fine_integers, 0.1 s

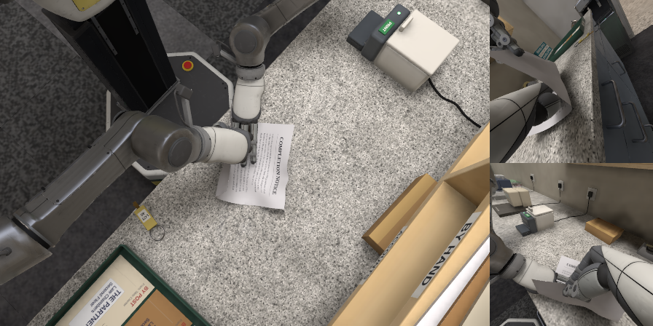R 427 -60 140, -34 32 -88, 87 46 -17, 0, tips 17 42 136, 18 56 136, 7 47 74, -11 45 66. L 412 19 -18, 23 2 -97, -49 87 -10, 39, tips 31 -105 101, 29 -155 105, 5 -165 110, -19 -156 106. Camera 623 -233 953, -15 17 -97, 75 66 -1
42694,-5954,14009,-14221,-22506,-1210,0,1698,4190,13562,1784,5594,13577,676,4742,7407,-1085,4483,6619,41188,1889,-1776,-7597,28143,-599,3885,3053,-10491,10055,2906,-15463,10478,463,-16530,11032,-1862,-15615,10575

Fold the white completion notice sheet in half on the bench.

42721,-5981,14176,-14225,-22499,-1201,54,1814,5064,13314,1879,4927,13386,677,4741,7415,-1084,4482,6627,41136,2027,-2052,-7561,28132,-374,4756,2859,-9615,11036,2980,-15489,10446,517,-16596,10967,-1858,-15626,10562
